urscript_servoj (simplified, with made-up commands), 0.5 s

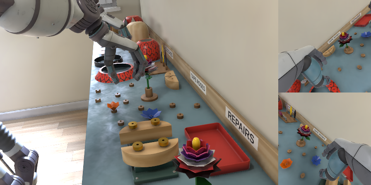R joints 116 60 -114 121 -127 49 -123, 645 -199 195, -1 0 -100, 94 34 0, 50, tips 21 23 153, 33 93 154, 9 93 154. L joints 88 68 -83 129 45 -66 61, 598 237 195, 0 0 -100, -99 14 0, 47, tips 21 -24 153, 34 -92 155, 9 -92 155. Torso joints 515. Base. Camera 692 -1054 503, -1 92 -40, 99 -3 -10
right: servoj([2.0180, 1.0526, -1.9847, 2.1174, -2.2186, 0.8473, -2.1473])
right: rq_move(149)
right: set_thumb([0.021, 0.023, 0.153])
right: set_index([0.033, 0.093, 0.154])
right: set_middle([0.009, 0.093, 0.154])
left: servoj([1.5312, 1.1878, -1.4420, 2.2566, 0.7838, -1.1457, 1.0712])
left: rq_move(153)
left: set_thumb([0.021, -0.024, 0.153])
left: set_index([0.034, -0.092, 0.155])
left: set_middle([0.009, -0.092, 0.155])
set_torso([0.515])
set_base([0.000, 0.000, 0.0000])

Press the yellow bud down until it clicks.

halt
